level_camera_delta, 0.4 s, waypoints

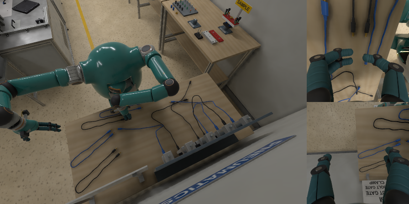R -558 719 190, 0 100 0, 92 0 40, 126, tips 0 -75 146, 12 74 147, -12 74 147. L -161 904 389, 11 99 12, -28 -9 96, 20, tips 0 19 130, 12 -18 131, -12 -18 131. Base. Camera 974, 2 88 47, 100 -2 0

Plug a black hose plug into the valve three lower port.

R501500500500500500500 L501500500500500500501t500500500i500500500m500500500 B502459499
